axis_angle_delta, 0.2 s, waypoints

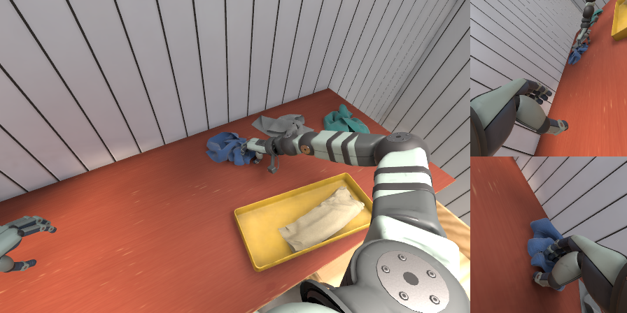R 576 -341 872, 22 11 -97, 86 44 25, 36, tips 12 15 104, 18 64 105, 3 64 105, -10 64 102. L 450 245 1054, 24 -24 -94, -65 68 -34, 55, tips 12 -5 104, 17 -73 105, 4 -73 105, -10 -73 102. Base. Head -28 50. Camera 122 -36 1530, 57 -30 -77, -47 -88 0

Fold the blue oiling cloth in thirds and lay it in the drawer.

right position: 0.1 0.0 -0.4; rotation: 0.41 0.91 0.03 0.6; gripper: 3.6; thumb: 0.0 0.0 0.0; index: 0.0 0.0 -0.1; middle: 0.0 0.0 0.0; ring: 0.0 0.0 0.0
left position: 0.0 0.0 0.0; gripper: 5.5; thumb: 0.0 0.0 0.0; index: 0.0 0.0 0.0; middle: 0.0 0.0 0.0; ring: 0.0 0.0 0.0
base: 0.0 0.0 0.0
